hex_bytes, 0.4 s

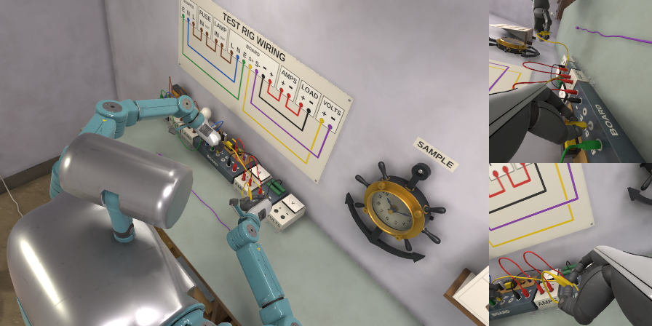R 149 991 763, -31 50 81, 93 0 36, 1, tips 18 34 106, 19 56 108, 7 45 64. L 37 1053 1035, 39 87 30, -73 9 68, 0, tips 15 -36 125, 17 -56 126, 7 -44 63. Base. Camera 1136, 10 73 67, 99 -13 0

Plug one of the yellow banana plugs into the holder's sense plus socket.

800800800800800800FEA80080080080080080080080080080C80281E800800800FFF800800800800800800800800800800800800
